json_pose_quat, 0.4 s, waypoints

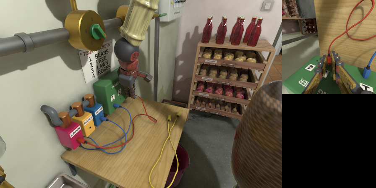R 655 41 89, 28 -40 -87, -14 88 -45, 13. Camera 264 543 464, 48 -71 -52, -84 -55 -3
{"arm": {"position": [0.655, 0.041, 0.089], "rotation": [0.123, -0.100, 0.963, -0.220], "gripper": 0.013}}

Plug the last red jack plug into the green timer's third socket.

{"arm": {"position": [0.661, 0.042, 0.091], "rotation": [0.127, -0.100, 0.962, -0.222], "gripper": 0.000}}
